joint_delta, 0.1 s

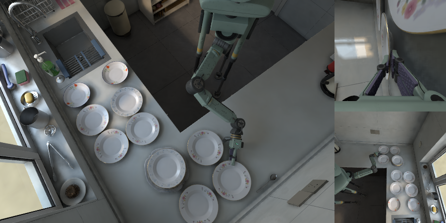R joints 26 93 -112 97 7 -65 17, 943 188 830, 97 4 -26, -26 -1 -97, 4. Torso joints 606. Base. Camera 1091 -139 2053, -31 -11 -95, -21 98 -5

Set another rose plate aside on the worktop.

R499499500500500499500514 B500500500
